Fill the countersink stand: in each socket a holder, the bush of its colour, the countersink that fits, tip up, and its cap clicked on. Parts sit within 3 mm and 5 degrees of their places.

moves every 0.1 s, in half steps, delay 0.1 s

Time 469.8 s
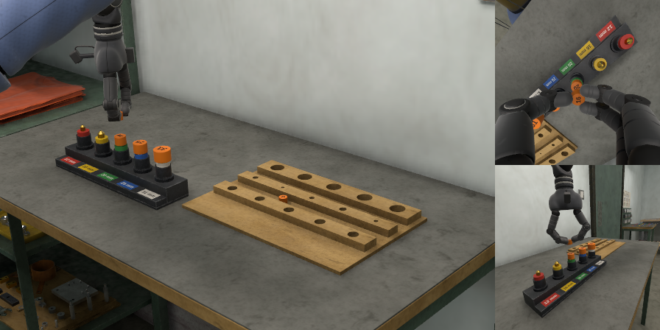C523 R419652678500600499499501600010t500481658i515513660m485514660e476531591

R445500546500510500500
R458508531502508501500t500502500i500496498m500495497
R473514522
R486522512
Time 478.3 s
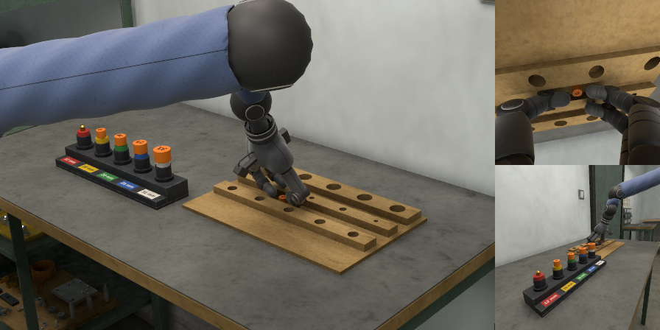C523 R510683634523591536440484578023t500477657i515522658m485523658e501567502

hold
hold
Rt500505500i500496500m500496500
Rt500506500i500495500m500495500
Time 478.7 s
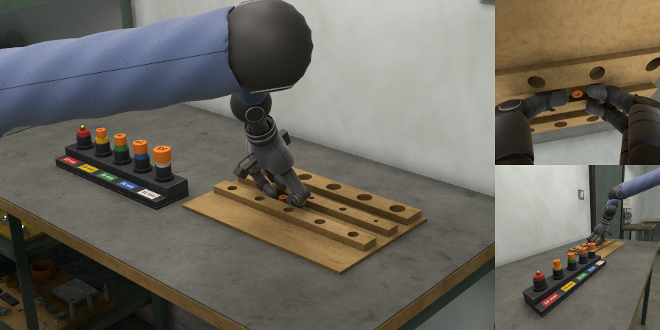C523 R510684634523590536440484578028t500474658i515524660m485525660e501567502

Ri500495500m500495500
Rt500503500i500495500m500495500
Rt500502500i500495500m500495500
Rt500502500i500495500m500495500
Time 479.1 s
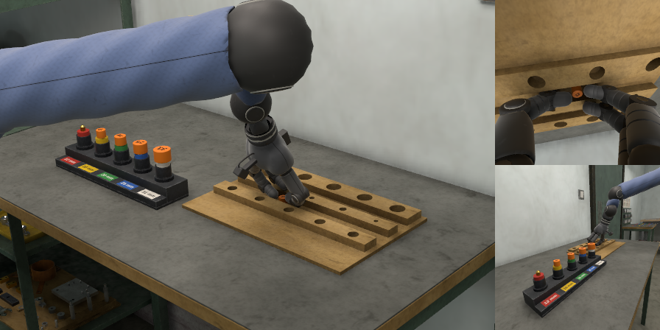C523 R510684634523590536440484578016t500480658i515518660m485519660e501567502

Rt500503500i500495500m500495500
Rt500504500i500495500m500495500
Rt500499500i500499500m500495500
R497498500m500495500
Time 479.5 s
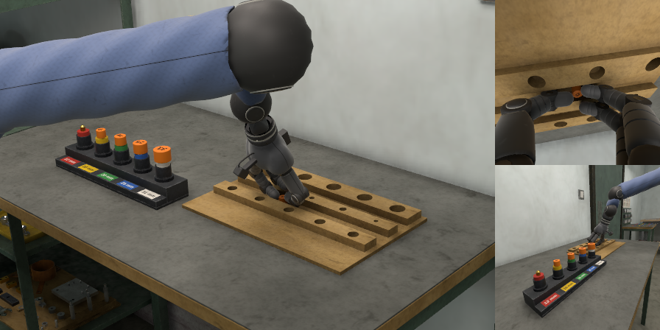C523 R510684634523590536440484578009t500482659i515515661m485513660e501567502

Rm500495500
Rt500502499i500498499m500500499
Rt500505498i500496498m500499498
hold
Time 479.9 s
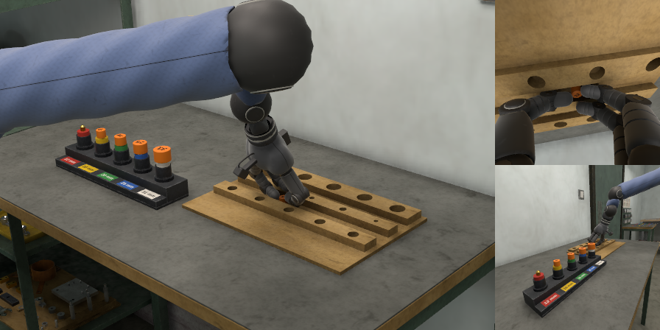C523 R510684634523590536440484578008t500481658i515514660m485509660e501567502

hold
Ri500495498
hold
hold
Rt500505498m500499500
hold
Ri500494497
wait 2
R497494500m500499500
R497486500i500493497
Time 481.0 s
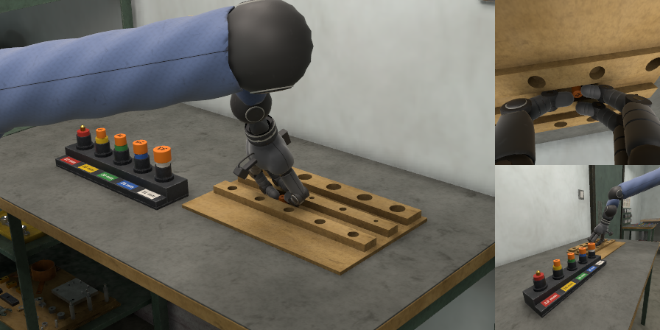C523 R510684634523591536440484578006t500482659i515515661m485508658e501567502

R497468500
R494452501e494476495
R486436505t500506497i500492496m500499499
R476426514500502500500
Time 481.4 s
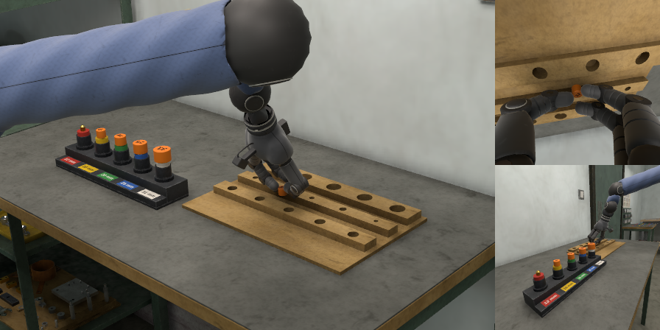C523 R510677634523590536440484578006t500482659i515515661m485507658e501564501

R462422524
R446424531497504500500t500507497i500491496m500499500e494452538
R430428542497506500500e494446556
R417438549m500499500e493446568
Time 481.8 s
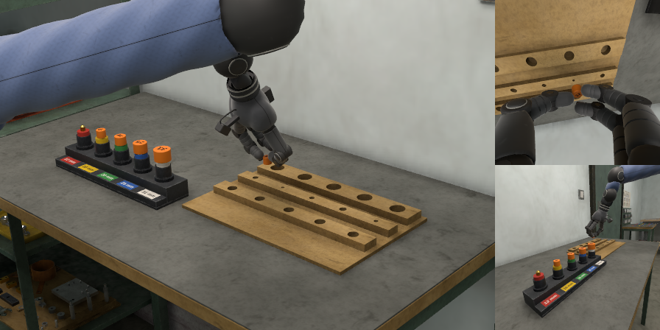C523 R501661639524590535441484579005t500483659i515515661m485506658e499555505

R411456553500504500500e494454576
R407476552500506500500e496464588
R406488554500506500500e494470596
R406496556500506500500e492474602
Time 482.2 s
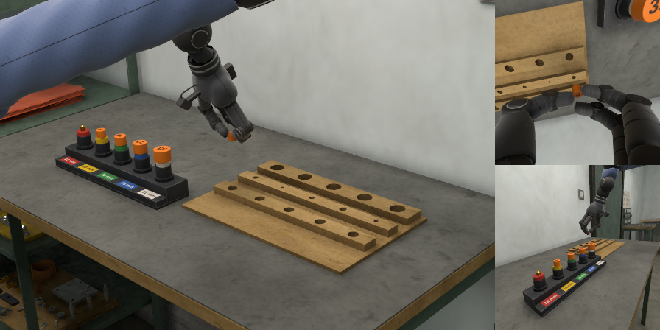C523 R483654650525590534445484582004t500483659i515515662m485506658e498544522

R406498556499506502500e487476606
R406498554499506502500e482476605
R403496554e477478606
R405496555500504500500e473478608
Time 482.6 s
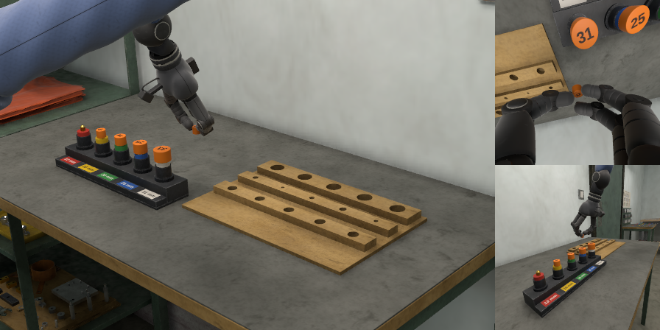C523 R464654662526591533448484584004t500483659i515515662m485506658e494537545

R406498554500506500500e469484610
R407498555500506500500e463484608
R409498553500506500500e457484605
R406498554500506500500e452486605
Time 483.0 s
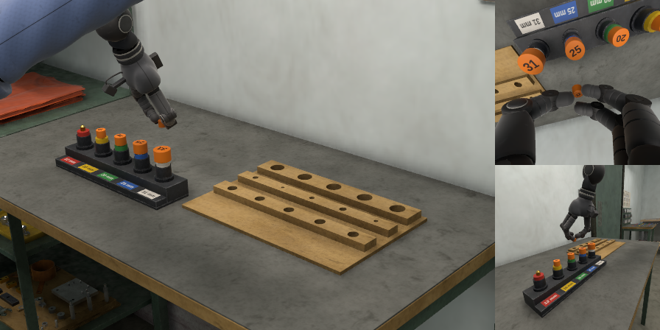C523 R445653673528591532452485586004t500483659i515515662m485506658e486532570

R403498554502504501500e448488601
R406498554500504500500
R406498554500506500500
R406498554500506500500e432490594
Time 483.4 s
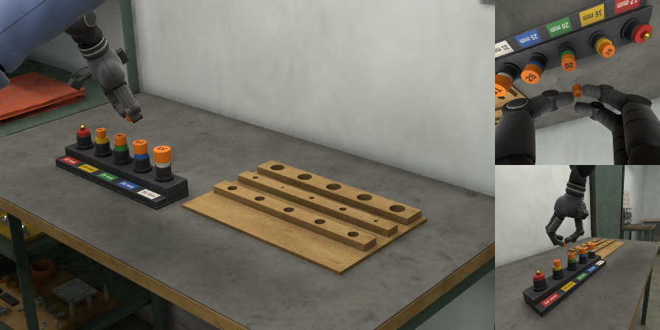C523 R426653684529591531455485588004t500483659i515515662m485506658e474528592

R407498552502506501500e409460586
R411496553502504501500e407458575
R417498545500504500500
R431500538500504500500
